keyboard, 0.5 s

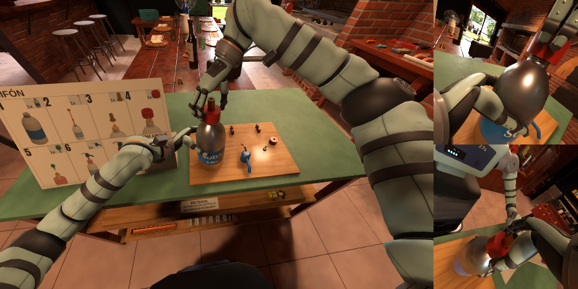R -5 226 306, 0 100 0, -80 0 -60, 56, tips 13 5 104, 20 73 105, 5 74 105. L -14 345 306, 95 31 -7, -7 0 -100, 81, tips 13 11 103, 17 -87 104, 3 -86 106. Base. Camera 465, 3 76 65, 100 -4 0

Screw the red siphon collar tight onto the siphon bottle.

R> f1 s1 e5 x26 thumb 0 18 -1 index 0 -10 0 middle 1 -10 -1 L> x10 thumb 0 -14 1 index 0 9 -1 middle 0 4 0
